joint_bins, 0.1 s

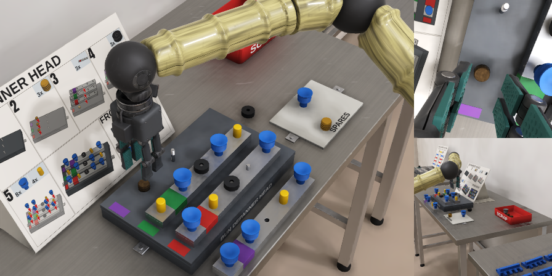R joints 117 33 76 90 -68 -92 -20, 783 -103 967, 0 0 -100, -97 25 0, 38. Torso joints 429. Base. Camera 343 642 1871, 27 -66 -70, -93 -38 0

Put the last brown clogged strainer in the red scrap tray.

127 128 126 130 127 131 128 86 128 128 128 128
